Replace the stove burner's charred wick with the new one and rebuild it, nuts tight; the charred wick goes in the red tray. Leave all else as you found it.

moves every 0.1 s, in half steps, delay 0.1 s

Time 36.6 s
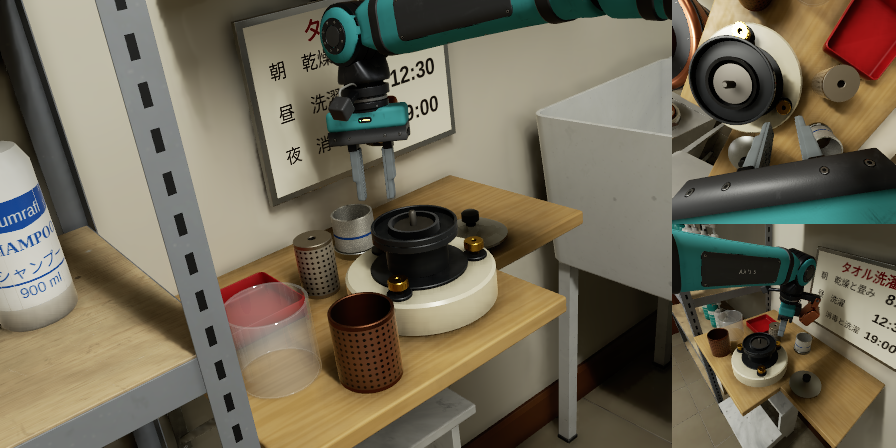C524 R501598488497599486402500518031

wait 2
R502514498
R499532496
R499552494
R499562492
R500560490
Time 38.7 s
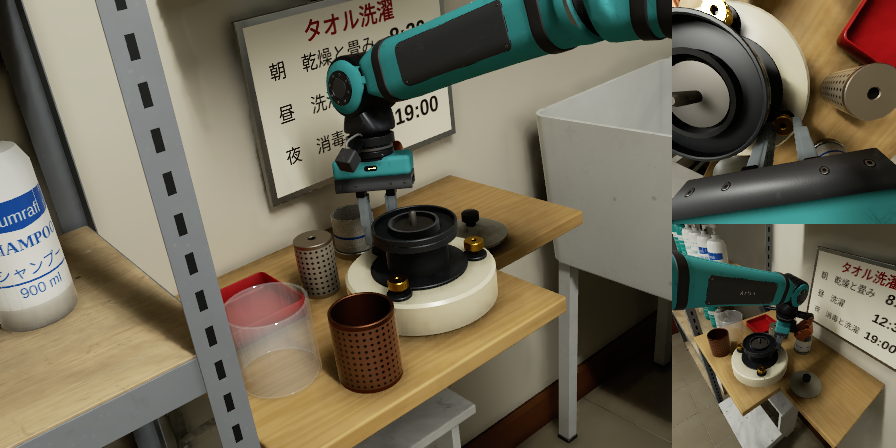C524 R501615486497599486402500518025

R498498498502378500500
R496498498500368500500
R497498497500366500500
R497498497500366500500
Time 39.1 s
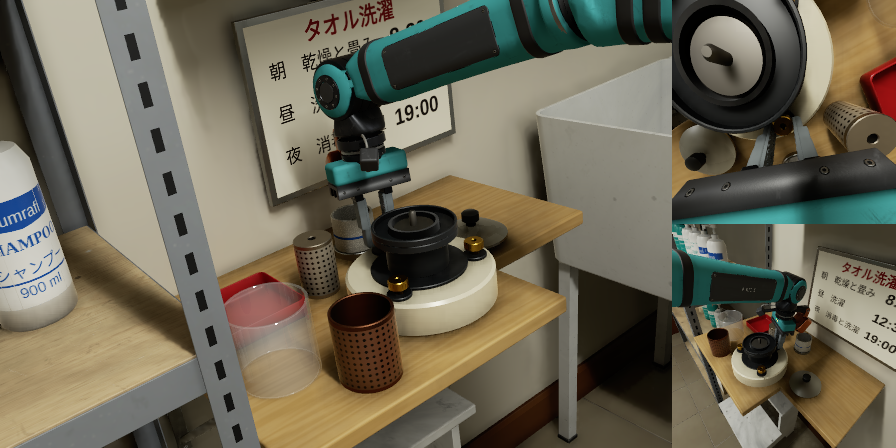C524 R500615486506599488409500459025

R498498496500368500500
R499498496500374500500
R500498496500412500500
R501498497500460500510
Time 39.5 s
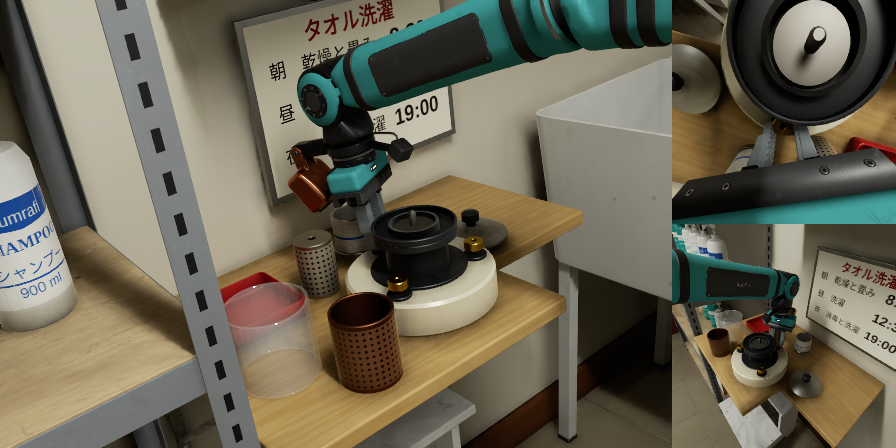C524 R500615486513599496465500406025

R502498500500530500506
R502498502500584500500
R505496503500618500500
R505496502500630500500
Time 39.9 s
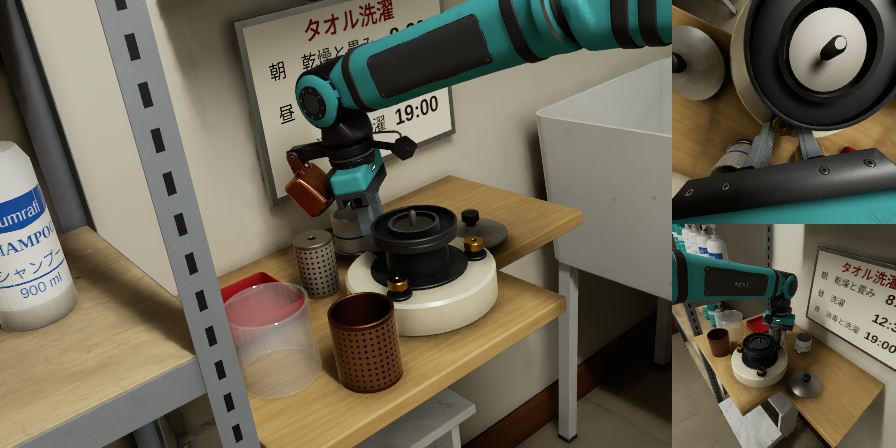C524 R500615486513599495464500407031

R506496501500634500500
R506498500500634500500
R506498502500634500500
R504498500500626500500
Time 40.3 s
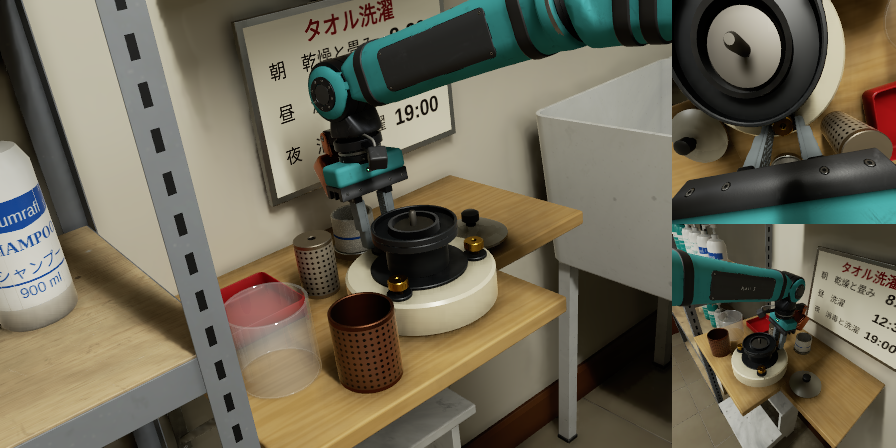C524 R500615486506599488408500460031

R502496498500588500500
R502496498500540500485
R500496500500472500500
R500498500500416500500
